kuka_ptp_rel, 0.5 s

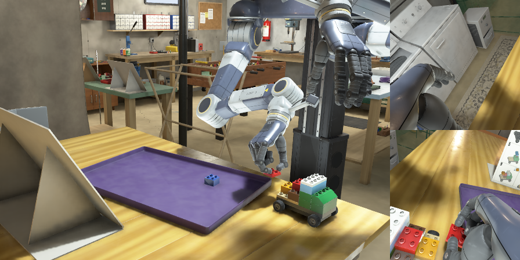R joints -25 38 -65 92 -6 -89 94, 334 218 1055, 5 34 -94, 100 3 7, 10, tips 18 29 106, 17 65 109, 7 44 66, -10 42 59, -21 40 53. L joints 82 97 -64 116 69 -108 96, 406 402 1299, 15 -7 -99, -39 -92 1, 96, tips 15 12 123, 21 -106 124, 4 -106 125, -13 -107 122, -28 -104 102. Torso joints 751. Base. Camera 1008 854 1426, -54 -80 -27, -83 56 1

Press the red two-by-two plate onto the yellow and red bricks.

R: PTP_REL {A1 -3.24, A2 0.99, A3 -1.42, A4 -2.85, A5 1.27, A6 3.83, A7 0.38}
R: GRIP(0.0)
L: PTP_REL {A1 -0.13, A2 0.09, A3 0.03, A4 -0.06, A5 0.06, A6 -0.07, A7 0.06}
